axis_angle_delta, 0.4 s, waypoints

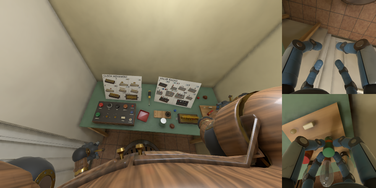R 309 -865 87, 0 0 -100, -98 -21 0, 36, tips 0 -28 179, 28 0 179, 0 28 179, -28 0 179. L 214 390 35, 15 16 -98, -72 -66 -22, 59, tips 0 40 179, 39 0 179, 0 -39 179, -39 0 179. Base. Camera 100 -16 991, 53 -10 -84, -19 -98 0

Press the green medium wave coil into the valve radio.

right position: 0.0 0.1 0.0; gripper: 1.5; thumb: 0.0 0.5 0.0; index: -0.8 0.0 -0.1; middle: 0.0 -0.6 -0.1; ring: 0.8 0.0 -0.1
left position: 0.0 0.1 0.0; rotation: -0.98 -0.18 0.00 0.1; gripper: 6.0; thumb: 0.0 0.0 0.0; index: 0.0 0.0 0.1; middle: 0.0 0.0 0.0; ring: 0.0 0.0 0.0
base: 0.0 0.0 0.0
